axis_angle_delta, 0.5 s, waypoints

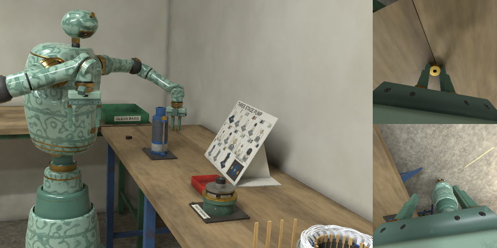R 293 -431 1067, 0 -1 -100, -86 -50 0, 86. L 435 540 866, 0 0 -100, 100 -4 0, 24. Base. Camera 926 -1899 1412, -17 96 -20, 98 18 5

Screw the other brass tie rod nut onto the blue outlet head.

right position: 0.0 0.0 0.0
left position: 0.0 -1.2 3.6; rotation: 0.00 0.00 1.00 16.6; gripper: 0.0
base: 0.0 0.0 0.0
